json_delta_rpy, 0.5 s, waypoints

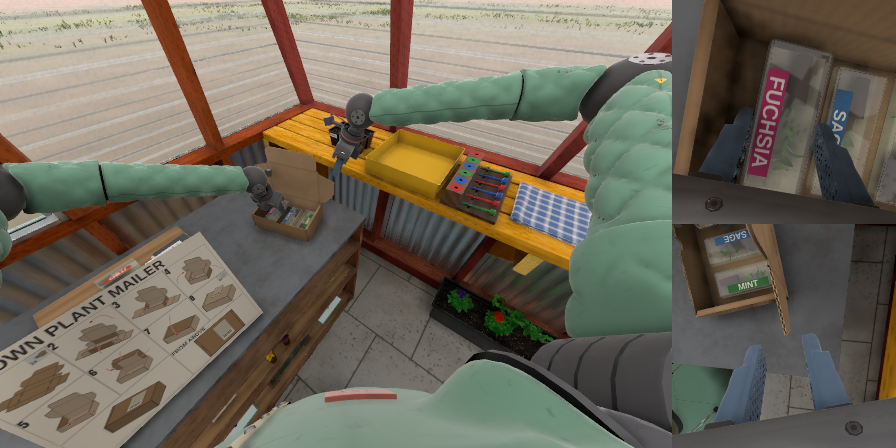R 775 -165 1045, 16 29 -95, 84 -54 -2, 30. L 838 72 849, 29 -19 -94, -54 -84 0, 47. Base. Head -13 47. Camera 144 -19 1483, 66 -15 -74, -22 -98 0

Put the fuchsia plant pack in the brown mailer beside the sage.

{"right": {"position": {"x": -0.3, "y": -0.7, "z": -1.5}, "rotation": {"roll": 0.0, "pitch": 0.1, "yaw": 0.0}}, "left": {"position": {"x": -0.9, "y": 1.1, "z": -26.9}, "rotation": {"roll": 0.0, "pitch": -0.1, "yaw": 0.0}, "grip": 0.40}}
